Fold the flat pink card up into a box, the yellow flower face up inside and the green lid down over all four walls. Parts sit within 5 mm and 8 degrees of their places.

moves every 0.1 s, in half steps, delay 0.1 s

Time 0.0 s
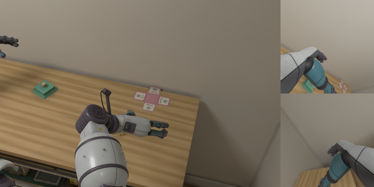C544 R515733458533561572589505455119t521486652i530630654m506630655e489710319 L357734569596523486491482402119t521513652i530370654m506370654e233797501

hold
R500494500 L500494500
R500480498e496476496 L500478498e512492499
R500464498e496456496 L500460498e520480499
R500450496e498448496 L498446498502500500500e520468499
R500446498502500500500e502454500 L500446498e518462501
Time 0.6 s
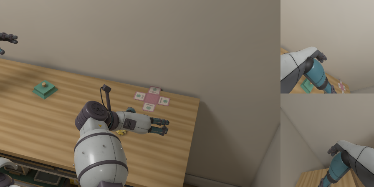C544 R515726457533561572589505454119t521486652i530630654m506630655e488703319 L357727568596523486490482402119t521513652i530370654m506370654e236793501

R500448500e504456500 L500450500e514462499
R500454502500500500500e504458502 L500454502e512462499
R500462502e504462502 L500462502e510466497
R500462502e504464502 L502464500e512468497
R500466502e504462502 L502468500e512472495
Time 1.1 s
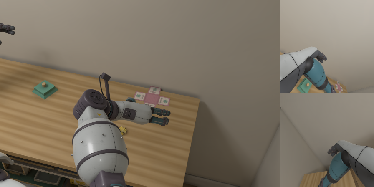C544 R515714458533560572589505454119t521486652i530630654m506630655e489692319 L357715568596523486490482402119t521513652i530370654m506370654e239784501

R500476502e504464502 L500478502e509478491
L500496502498500500500e507492492
Le506502498
hold
hold
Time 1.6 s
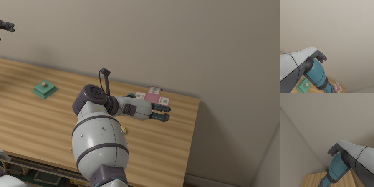C544 R515711458533560572589505454119t521486652i530630654m506630655e490688320 L357713569596523486490481402119t521513652i530370654m506370654e241782500

hold
hold
R500500500 B500497499
B501492498
B502486497
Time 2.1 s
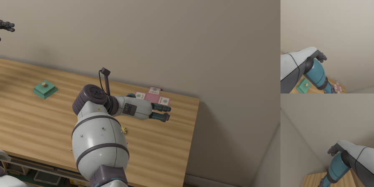C544 R516711457534560572589505454119t521486652i530630654m506630655e491688319 L359713568596523486490482402119t521513652i530370654m506370654e242781500

B502481497
B503477496
B503473495
L500498500 B503469493
B503466493
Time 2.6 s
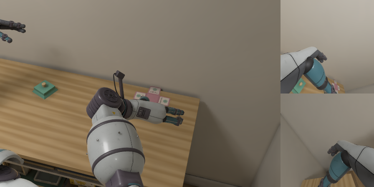C544 R532711452535560571588505452119t521486652i530630654m506630655e502688315 L376713566596523484488481402119t521513652i530370654m506370654e257781500

B504464493
B505462492
B505461492
B504461492
L500500500 B504461492
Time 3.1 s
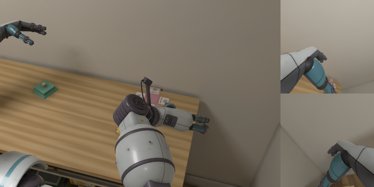C544 R552711445537560571587505450119t521486652i530630654m506630655e520688307 L399713562596523482486481403119t521513652i530370654m506370654e279781499

B504462492
B504463493
B504466493
R498500500498500500500 B504468493
B503472494
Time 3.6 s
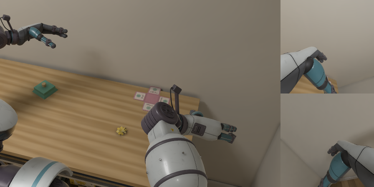C544 R573712435539561569585505448119t521486652i530630654m506630655e536688300 L425713557595523479483482403119t521513652i530370654m506370654e301781498

R498498500 B502475495
B502480496
B502485497
B502490498
B501494499
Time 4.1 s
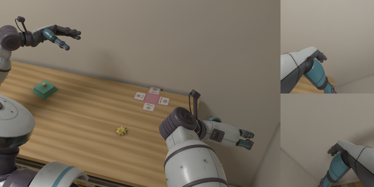C544 R582712431539561569585505447119t521486652i530630654m506630655e545688296 L435713555595523478482482403119t521513652i530370654m506370654e313781497

hold
hold
hold
Lt508495502i500496498m500499500
Lt546468501i502482492m500489498
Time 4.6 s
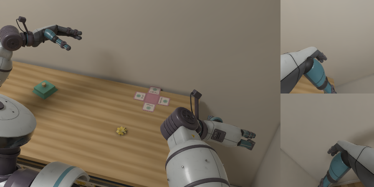C544 R582711431540561569585505447119t521486652i530630654m506630655e545688296 L435713555595523478482482403119t523513652i530370653m506370655e313781497

Lt571431484i504471484m500472494
Lt561402459i506466476m500458485
Lt512396443i506470473m501457476
Lt478426456i504480481m501472479
Lt477466481i501493493m500489490
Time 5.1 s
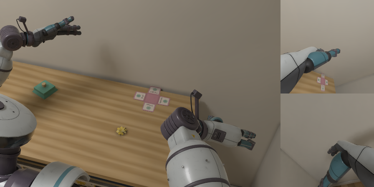C544 R583711431540561569585505447119t521486652i530630654m506630655e545688296 L435713555595523478482481403043t590385598i537328626m506315631e313781497

Lt488491497i499501501m500501500
Lt496510508i491529522m499528519
Lt490526515i489570532m499592520
Lt476542512i492595522m502621476
Lt454547500i498576506m503589446
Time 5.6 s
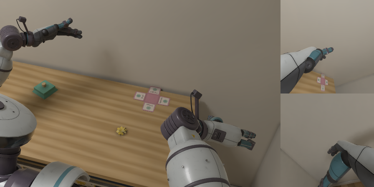C544 R583711431540561569585505447119t521486652i530630654m506630655e545688296 L435713555595523478482481403000t581393604i525396659m505410646e313781497

Lt450552496i500542496m503535453
Lt454549495i500516496
Lt459547490i500509498m500502492
Lt463544490i499504499m500501493
Lt464544495i498498500m500500497
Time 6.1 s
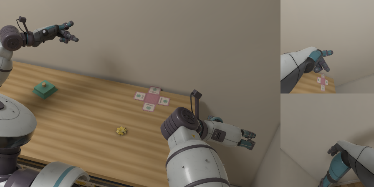C544 R583711431540561569585505447119t521486652i530630654m506630655e545688296 L435713555595523478482482403000t574396612i524428657m508446594e313781497

Lt462551516i496483502m500498515
Lt462567535i498463501m498481543
Lt455597544i500457497m497444555
Lt451617549i503463495m498431540
Lt450626549i502477495m499448515
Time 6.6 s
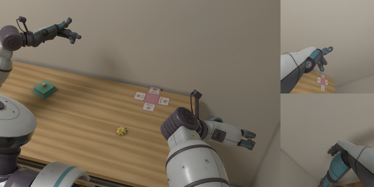C544 R583711431540561569585505447119t521486652i530630654m506630655e545688296 L435713555595523478482482403000t583391600i523381656m505395653e313781497

Lt443623550i501487497m501477501
Lt451623548i501494498m501491499
Lt447625546
Lt453624546i499499499m500498500
Lt479606548i499489495m500495500
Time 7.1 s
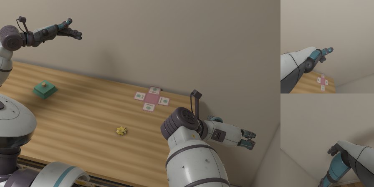C544 R583711431540561569585505447119t521486652i530630654m506630655e545688296 L435713555595523478482482403002t581392603i525370653m506370654e313781497

Lt498565541i501473486m500478496
Lt517540524i505464477m500460487
Lt519505493i505470477m500454477
Lt491457463i508482484m500467477
Lt480454467i507489490m501484487
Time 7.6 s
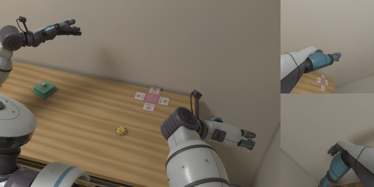C544 R583711431540561569585505447119t521486652i530630654m506630655e545688296 L435713555595523478482482403057t595401608i530331629m506317633e313781497

Lt480475484i505495495m501493493
Lt493497499i497513511m500509508
Lt496518511i490551531m499560528
Lt486536516i490588530m500614506
Lt470548508i496589514m502612457
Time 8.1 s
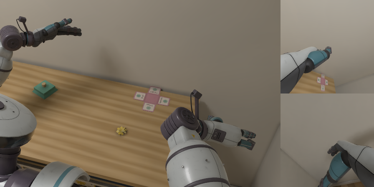C544 R583711431540561569585505447119t521486652i530630654m506630655e545688296 L435713555595523478482482403000t571396606i524378655m505381654e313781497

Lt461547495i500556500m503565443
Lt474531492i502526496
Lt487516495i501508498
Lt494503497i500503499m500501494
Rt501500500i500501500 Lt497502498i500501500m500500495
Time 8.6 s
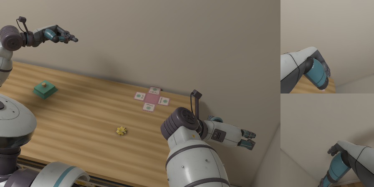C544 R583711431540561569585505447119t521486652i530630654m506630655e545688296 L435713555595523478482482403000t533443601i525436655m508446596e313781497

Rt525515503i501509497m500505500 Lt497502499i500504499
Rt562551494i504527486m500517496 Li501505499
Rt571586472i506538476m500535490 Lt498501500
Rt540605448i506535473m501544480 Lt499500500
Rt494590447i504519483m501532482 Li500501500
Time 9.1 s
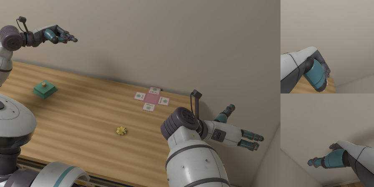C544 R583711431540561569585505447062t602589615i536668630m506674640e545688296 L435713555595523478482482403000t530445600i526440654m508446593e313781497

Rt475554467i502509490m500518486 Li500501500
Rt480522488m500508493
Rt491503502i501500500m500489508
Rt492490513i502488510m500434526
Rt484482519i503475518m501379496
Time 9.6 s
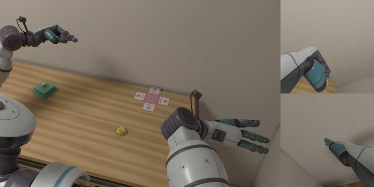C544 R583711431540561569585505447021t574621600i538666632m506660647e545688296 L435713555595523478482482403000t530445600i526440654m508446593e313781497

Rt474476517i503477515m501389442
Rt476483510i501482508m500440427
Rt484491503
Rt493497501i500496500
Rt499497501m500500496
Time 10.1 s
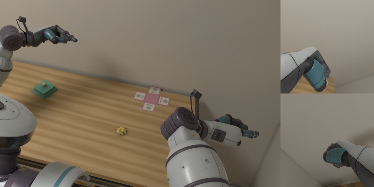C544 R583711431540561569585505447000t544598617i540636649m507549582e545688296 L435713555595523478482482403000t530445600i526440654m508446593e313781497

Rt501497501
Rt500498500 L502500502502500500500
L504500504504500502500
L508502507508500501500
L513502511514500501500
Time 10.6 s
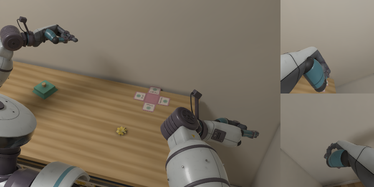C544 R583711431540561569585505447000t544596617i540636649m507549581e545688296 L436713556595524479482484403000t530445600i526440654m508446593e314781497

L519502517518500503500e504494506
L523502521522500505500e502488508
L525504522528500506500e506490508
L530506526532500506500e510494507
L534506530537500508500e513492509
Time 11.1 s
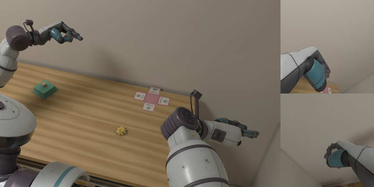C544 R583711431540561569585505447000t544596617i540636649m507549580e545688296 L442714562593533484482505402000t530445600i526440654m508446593e316779499

L538506532543500509500e513488511
L540508534547500511500e513488511
L544512535551498513500e515488513
L546512537557498516500e517486513
L548516537561498518500e519486513
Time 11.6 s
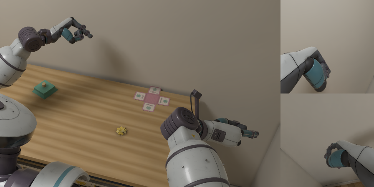C544 R583711431540561569585505447000t544596617i540636649m507549580e546688296 L454717572587548504478548415000t530445600i526440654m508446593e319775503

L550514537565498520500e519484515
L552520535570498524500e519484515
L552518535574498525500e521482515
L552518533578498527500e521480515
L554518531582498529500
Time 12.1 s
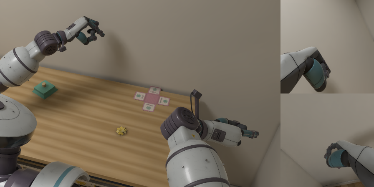C544 R583711431540561569584505447000t544596617i540636649m507549580e545688296 L467722583575553540463583459000t530445600i526440654m508446593e324770507

L556516529586498531500
L562512522592498532500
L569508512600500534500
L580502497608502535500
L589492480616506535500
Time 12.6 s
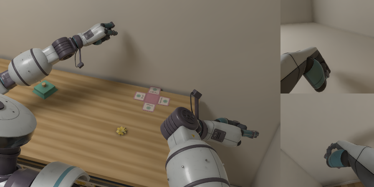C544 R583711431540561569584505447000t544596617i540636649m507549580e546688296 L482723588562525574439575525000t530445600i526440654m508446593e332762512

L600486458618510533500
L602486439614516529500
L603494423608520527500
L599504416604524528500
L593518410600528528500
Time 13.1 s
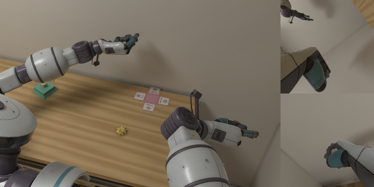C544 R583711431540561568584505447000t544596617i540636649m507549580e546688296 L508718572573469561436501577000t530445600i526440654m508446593e347751517

L585532411596532530500e559434514
L573548413592534532500e559436510
L561562422590536532500
L546574433586536535500
L533586448582536537500e552436503
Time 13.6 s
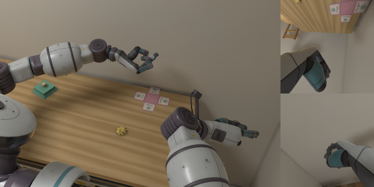C544 R583711431540561569584505447000t544596617i540636649m507549580e546688296 L527732548593463504468426559000t530445600i526440654m508446593e362736519

L518586463578536537500e552440501
L505588478573538540500e550442497
L492582495569536542500e548438495
L481578509563534542500e546442493
L473568518559530542500e540444492
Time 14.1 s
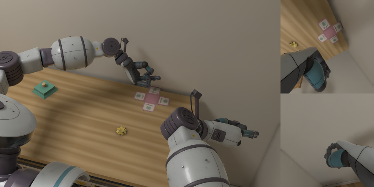C544 R583711431540561569584505447000t544596617i540636649m507549580e546688296 L527758542591513460513401498000t530445600i526440654m508446593e374722519

L466560528553528541500e540450492
L462546536549526539500e535452490
L458538541543522539500e535460490
L458526541538518536500
L460518541532516534500
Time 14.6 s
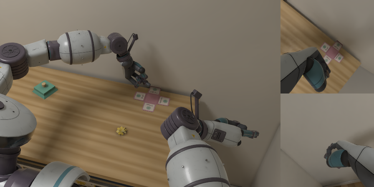C544 R583711431540561569585505447000t544596617i540636649m507549580e545688296 L516770551572554456537417459000t530445600i526440654m508446593e382712517

L462510538528514530500
L468504534524512527500e521478491
L472502530519508521500
L479498523515506517500
L483498517513504513500
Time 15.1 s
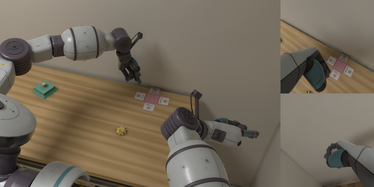C544 R583711431540561569585505447000t544596617i540636649m507549580e545687296 L507772560554576463549436440000t530445600i526440654m508446593e386705515

L491500511508504507500
L496500504
L498500502500500502500
hold
hold
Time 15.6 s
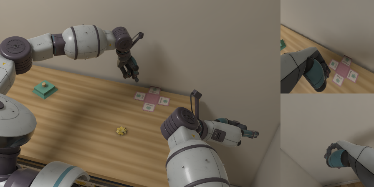C544 R583711431540561569585505447000t544596617i540636649m507549580e545687296 L505772562550579465550440437000t530445600i526440654m508446593e387704514

hold
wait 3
R500504504498498500500
R500508506494496502500e506508504
R501514510492492504500e508514505
R503516512490490505500e508512507
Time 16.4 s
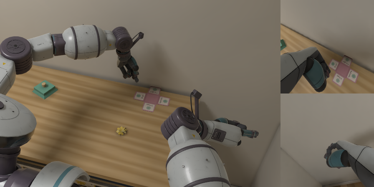C544 R582713432536564568586505449000t544596617i540636649m507549580e546689296 L505772562550579465550440437000t530445600i526440654m508446593e387704514

R503520514488488505500e511512509
R501524518484486505500e515512513
R499528522482482505500e517518515
R500532524480480507500e521524517
R498534526480476507500e519524517
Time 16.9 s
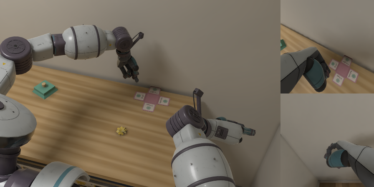C544 R582720437524575562592503461000t544596617i540636649m507549580e550693300 L505772562550579465550440437000t530445600i526440654m508446593e387704514

R496536528478472507500e521524521
R494538530478470507500e521526523
R492540533478468507500e524528527
R490544535476464507500e524530529
R488542539476460507500e526530532 L502498500
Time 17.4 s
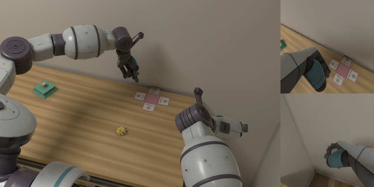C544 R579731444503587550599503487000t544596617i540636649m507549580e556700306 L505772562550579465550440437000t530445600i526440654m508446593e387704514

R486544539478458507500e524530535
R484542539478456507500e524530533
R482546539480452507500e524536539
R481542543482450505500e525536541
R479540545484448503500e525536545
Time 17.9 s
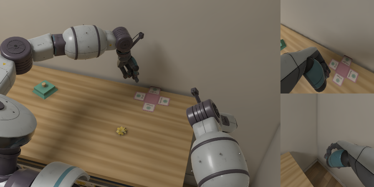C544 R574742454482594529596511526000t544596617i540636649m507549580e563709316 L506772562550579465550441437000t530445600i526440654m508446593e387704514

R477542544484446503500e523534545
R477538546488444503500e523536547
R475540544490444503500
R475532548494442500500
R475538546494442500500
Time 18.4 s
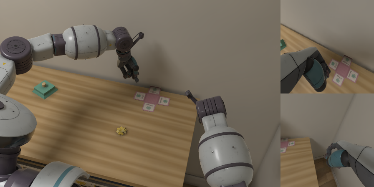C544 R568752463472596508575517564000t544596617i540636649m507549580e569718329 L506772562550579465550440437000t530445600i526440654m508446593e388704514

R475532548498442500500
R475532548500444498500
R475530548504444498500
R475528550506444498500
R475526550508446496500e509528554
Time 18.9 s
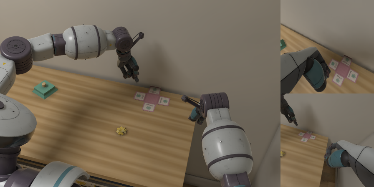C544 R561760475473596492534517592000t544596617i540636649m507549580e572727343 L506772562550579465550441437000t530445600i526440654m508446593e388704514

R475524550510448495500e507524552
R477522550512450495500e505524550
R477522548514454495500e505522546
R477520548514456495500e503522548
R479518547514458495500e503518544
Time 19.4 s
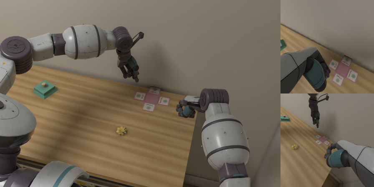C544 R555767488482598491487507599000t544596617i540636649m507549580e574733357 L505773561550579465550440437000t530445600i526440654m508446593e388705514

R479516547516460495500
R479518543516464495500
R481514541516468495500
R482514539516470495500e498512536
R482512535514472495500e498510532
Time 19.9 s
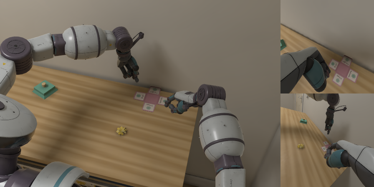C544 R550771500488599500457495590000t544596617i540636649m507549580e574738368 L506772562550579465550440437000t530445600i526440654m508446593e388704514

R484510533512476495500e498508530
R486510529512480497500e498510526
R488508527512482497500e497508522
R489506523510484497500e497508520
R491504519508488498500e499504514
